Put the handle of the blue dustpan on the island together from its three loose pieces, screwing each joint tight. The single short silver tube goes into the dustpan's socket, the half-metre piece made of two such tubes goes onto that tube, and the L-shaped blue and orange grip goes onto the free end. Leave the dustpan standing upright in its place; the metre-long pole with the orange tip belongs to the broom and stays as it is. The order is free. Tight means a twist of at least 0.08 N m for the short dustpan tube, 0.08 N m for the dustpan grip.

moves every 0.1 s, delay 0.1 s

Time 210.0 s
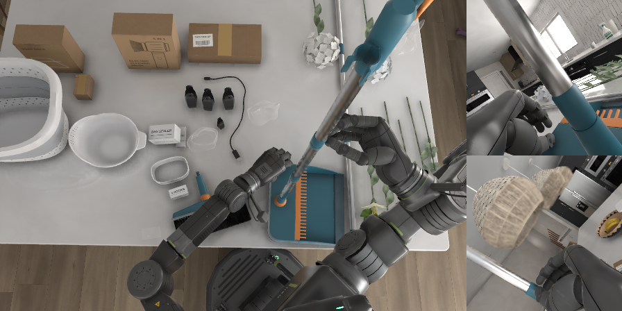C574 R544646299402483502503496600001t516538622i521555624m504554625r488555621l472554609e639707305 L546786323549581532440558445008t515465624i521442626m503441625r487441622l473439609e453758239

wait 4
Rt500499500i500501500m500500499r500501500l500501501
Rt500494501i500506501m500506500r500506500l499507501 Lt499503501
Rt499489502i500512501m500511500r500509500l499511501
Rt499488502i500513501m500514501r500509500l500514500
Rt499490501r500509500l501511499 Lt499503501
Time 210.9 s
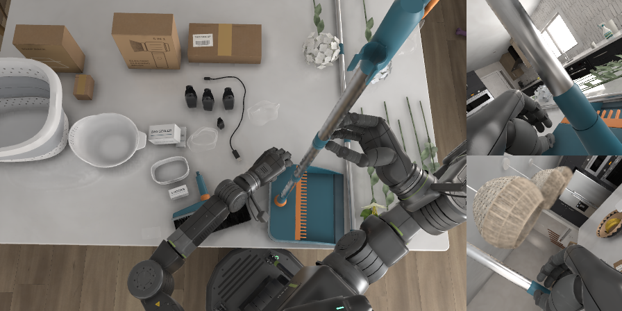C574 R544646298402483502503496600016t515531624i521563625m504562625r488562621l471562610e639707305 L546786324549581532440558445009t515465624i521442626m503441625r487441622l473439609e453758239

Rl501507499
Rt500498500 Lt498502501
Rl500502500
R498500501500497500500t500497500i500503500m500503499r500504500l500504500
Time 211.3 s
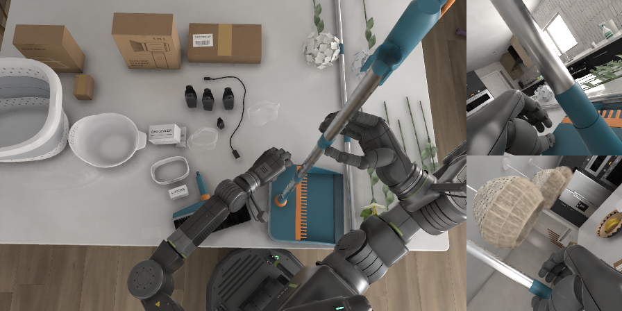C574 R544646298402483502503496600030t515524624i521569625m504569626r488569621l473571609e639707305 L546786323549581532440558445008t515465625i521442626m503441625r487441622l473439609e453758239

R497499502500491500500 Lt499503500
R496499503500484499500
R495499503500478499500
R496498503500476500500
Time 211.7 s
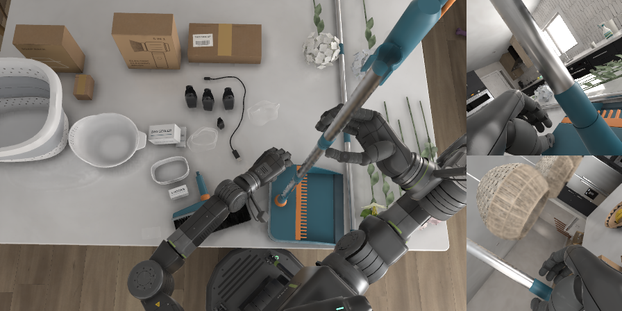C574 R544646299402484485486496599036t515521624i521572625m504572625r488573621l473575609e639712307 L546786324549581532440558445008t515465624i521442626m503441625r487441622l473439609e453758239

R496498502500479501500
R497498501500486501500
R498499500500493500500
hold
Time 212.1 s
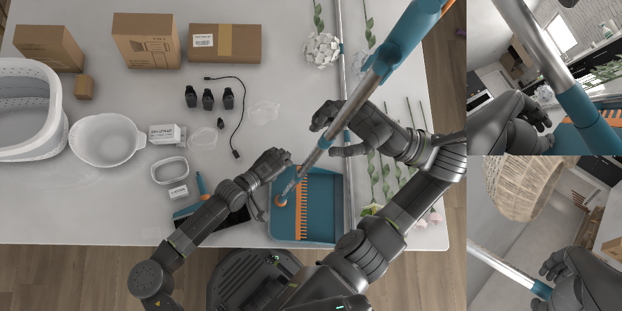C574 R543646299410483460460496592036t515521624i521572625m504572625r488573621l473575609e637720311 L546786324549581532440558445008t515465624i521442626m503441625r487441622l473439609e453758239

hold
hold
Rt501502500r500498500l500498500 L499500499
R498499498t501508499i500497500m501499500r500494500l500495500 L499501499
Rt500502500i500498500r500498500l500498500
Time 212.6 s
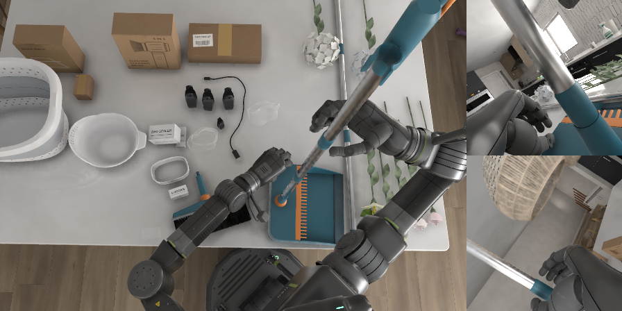C574 R543646299410483460460496591035t515522624i521572625m504572625r488572621l473574609e637720311 L546786324549581532440558445008t515464624i521442626m503441625r487441622l473439609e453758239

Rt500503500i500496500m500496500r500495500l500495500 L499501499
Rt500502500i500496500r500495500l500495500
Rt500503500i500496500m500496500
Ri500496500m500496500r500495500l500495500
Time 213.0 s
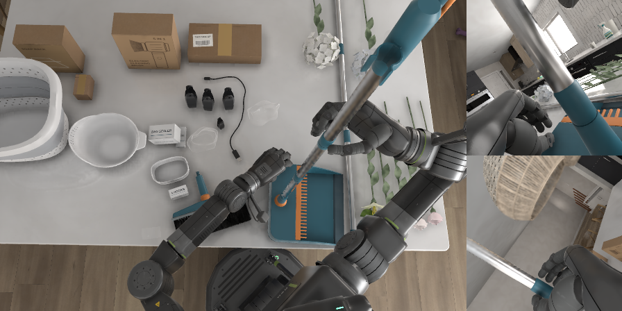C574 R543646298410483460460496591026t515527624i521567625m504568625r488566621l473568609e637720311 L546787323549581532440558445007t515464624i521442626m503441625r487441622l473439609e453759239

Rt500502500i500496500m500496500r500495500l500495500
Rt500503500i500496500m500496500r500495500l500495500 Lt500504501
Ri500495500m500496500r500495500l500495500
Rt500498500i500495500m500496500r499500500l500495500 Lt500505501
